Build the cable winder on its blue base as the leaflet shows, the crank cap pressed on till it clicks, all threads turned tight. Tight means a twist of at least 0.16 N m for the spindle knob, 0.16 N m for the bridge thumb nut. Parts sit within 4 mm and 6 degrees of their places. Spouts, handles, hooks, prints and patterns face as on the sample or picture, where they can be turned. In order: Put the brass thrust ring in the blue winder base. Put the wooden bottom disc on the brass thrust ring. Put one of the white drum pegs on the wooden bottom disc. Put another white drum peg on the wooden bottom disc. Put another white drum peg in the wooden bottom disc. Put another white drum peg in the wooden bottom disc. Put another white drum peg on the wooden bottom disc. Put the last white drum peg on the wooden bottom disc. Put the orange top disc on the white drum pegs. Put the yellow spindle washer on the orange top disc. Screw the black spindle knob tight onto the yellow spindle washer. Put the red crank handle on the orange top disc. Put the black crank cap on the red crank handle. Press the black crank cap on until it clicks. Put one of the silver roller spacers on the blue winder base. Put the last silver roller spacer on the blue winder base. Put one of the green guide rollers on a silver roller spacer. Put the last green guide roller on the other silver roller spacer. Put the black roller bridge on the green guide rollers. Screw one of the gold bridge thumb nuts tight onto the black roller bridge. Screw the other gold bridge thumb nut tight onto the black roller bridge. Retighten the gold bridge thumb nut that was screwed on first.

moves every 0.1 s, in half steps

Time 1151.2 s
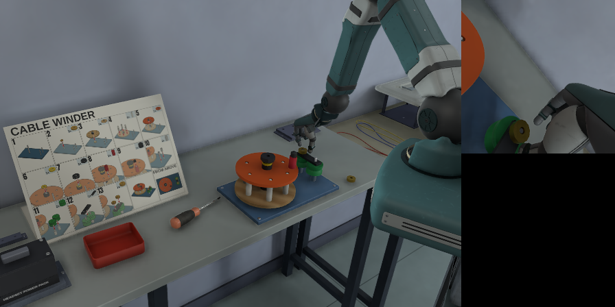C529 R565671569513599509444500583020t515522624i515571626m506543574e589535515

R458498473500488500500
R453498482500488500500
R488500492500498500500t505505500
R535500494500508500500t504506500
R540498495t502505499
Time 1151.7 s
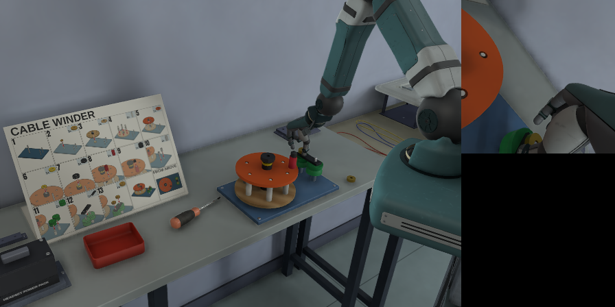C529 R562671564513599509441500580021t516521625i515572625m506543574e587534514

R517500496
Rt499500500
R500500500500500500500t498498500
R503496500t498496500i500503500
R510484499498504501500t499496500
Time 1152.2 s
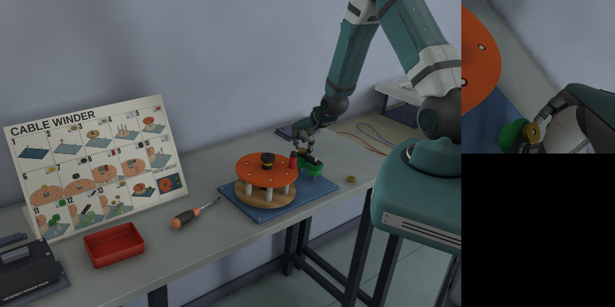C529 R564671564513599510442500581021t516522624i515572625m506543574e588534514

R518472500498508501500
R541468499498516504500
R567472498497524505500
R584484494495530507500
R593496492497534508500
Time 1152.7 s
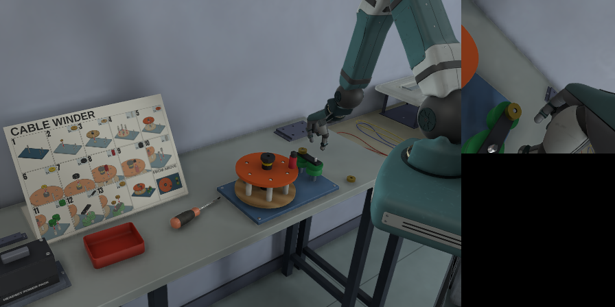C529 R577664563510599505456500590025t515519624i515575625m506543574e596527510

R595504488497536508500
R594512483497536508500
R591530480497536508500
R586550477499534508500
R567562480500526506500
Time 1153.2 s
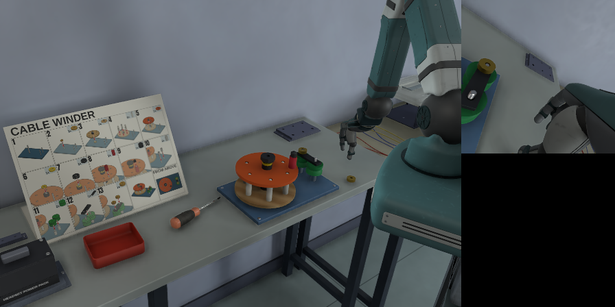C529 R600670558502600501488500599025t515519624i515575625m506543574e607531516

R545566485500518503500
R528556492500510503500
R515540495500504500500
R507524499
R503512500500500500500
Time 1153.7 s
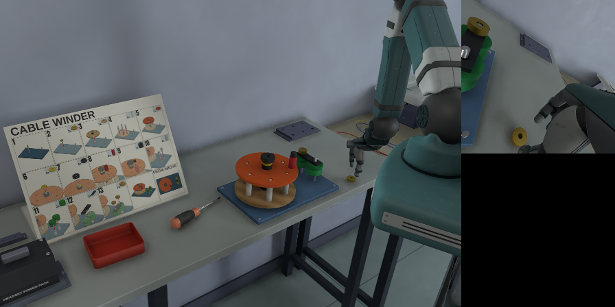C529 R606683555500600500497500600025t515519624i515575625m506543574e611542525

hold
R500500500
R500500500
hold
R500502500
R497514503
R495526507500498500500
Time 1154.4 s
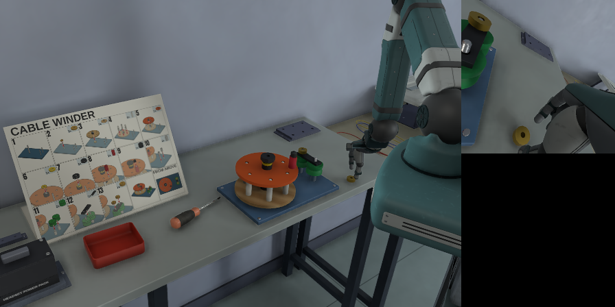C529 R606686556500600500497500600025t515519624i515575625m506543574e611544526

R495532507
R497532503
R499524498
R500516497
hold
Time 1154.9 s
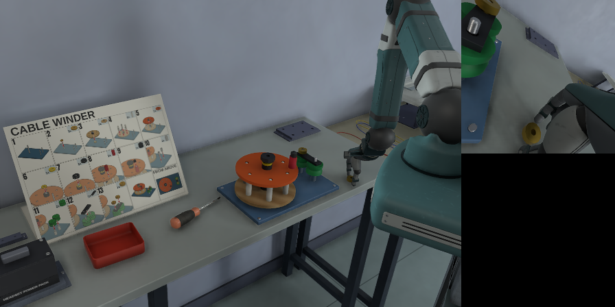C529 R606692556500600500496500600025t515519624i515575625m506543574e610551530

hold
hold
R500500500t500505500i500495500
hold
Rt500505500i500495500
Rt500504500i500495500
